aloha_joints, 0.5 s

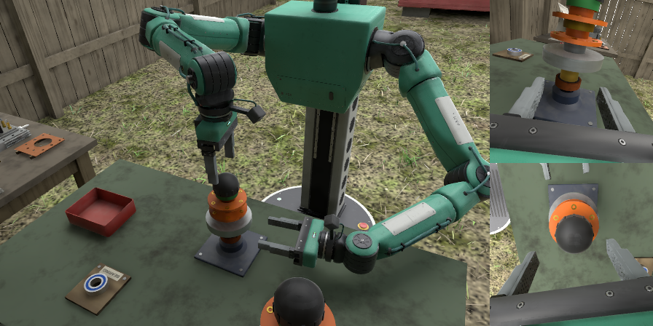R joints 107 11 -100 71 108 -89 137, 662 1 256, -1 0 -100, 98 20 -1, 90. L joints 42 41 -55 84 149 -47 85, 648 107 84, 18 -98 0, -98 -18 0, 70. Torso joints 550. Base. Camera 1201 391 715, -70 -43 -57, -50 87 -4
[0.733, 0.708, -0.953, 1.463, 2.604, -0.813, 1.479, 0.64, 1.869, 0.191, -1.741, 1.242, 1.887, -1.561, 2.390, 0.82, 0.550, 0.000, 0.000, 0.000]

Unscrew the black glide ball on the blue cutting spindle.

[0.733, 0.708, -0.953, 1.462, 2.604, -0.813, 1.479, 0.64, 1.819, 0.180, -1.756, 1.246, 1.849, -1.520, 2.401, 0.67, 0.550, 0.000, 0.000, 0.000]
